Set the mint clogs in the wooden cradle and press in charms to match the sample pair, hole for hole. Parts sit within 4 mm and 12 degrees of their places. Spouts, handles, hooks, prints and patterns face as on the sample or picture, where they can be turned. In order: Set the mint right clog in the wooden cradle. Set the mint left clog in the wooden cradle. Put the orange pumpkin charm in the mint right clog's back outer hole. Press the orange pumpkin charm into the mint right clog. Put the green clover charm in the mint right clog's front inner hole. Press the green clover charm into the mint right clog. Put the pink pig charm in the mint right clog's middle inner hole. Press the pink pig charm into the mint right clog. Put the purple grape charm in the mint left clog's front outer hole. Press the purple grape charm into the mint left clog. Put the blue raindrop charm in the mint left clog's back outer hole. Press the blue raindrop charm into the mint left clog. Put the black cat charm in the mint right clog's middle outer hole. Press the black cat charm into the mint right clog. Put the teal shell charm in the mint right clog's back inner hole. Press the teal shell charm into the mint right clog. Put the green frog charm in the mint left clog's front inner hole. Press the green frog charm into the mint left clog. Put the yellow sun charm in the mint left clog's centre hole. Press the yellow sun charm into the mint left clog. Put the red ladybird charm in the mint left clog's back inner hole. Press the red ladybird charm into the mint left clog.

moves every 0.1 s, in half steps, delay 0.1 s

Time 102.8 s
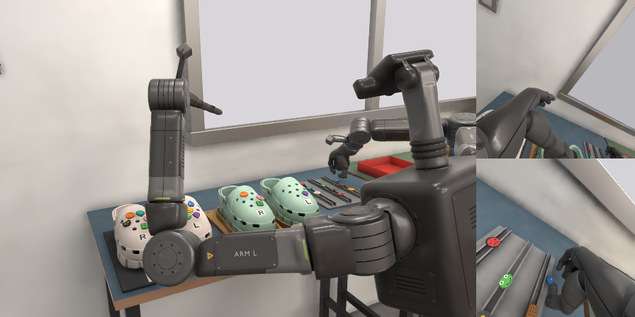C516 R585622600500600502472498596016t517525606i517568608m507544574r490540566l479539560e667570547 L472540497559538572577503436096t515512623i521394624m504394625r487393622l472396602e466593411

hold
hold
R503508499500502500500
R503520499
R503526499
R503524499
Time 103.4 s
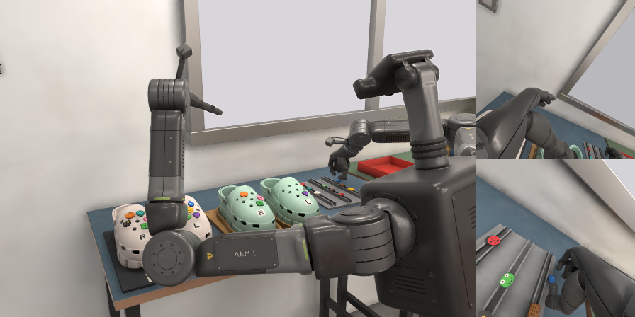C516 R585624600500600502472498596016t517525606i517568608m507544574r490540566l479539560e667570547 L472540497559538572577503436096t515512623i521394624m504394625r487393622l472396602e466593411

hold
R501504498
hold
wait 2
Rt500503500i500497500
Rt500505500i500495500
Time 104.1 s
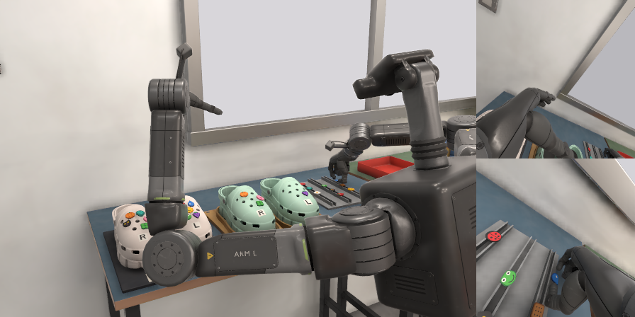C516 R585627600500600502472498596016t517525606i517568608m507544574r490540566l479539560e667572547 L472540497559538572577503436096t515512623i521394624m504394625r487393622l472396602e466593411

hold
Ri500495500
Rt500502500i500495500
Ri500495500
Rt501502500i501495500
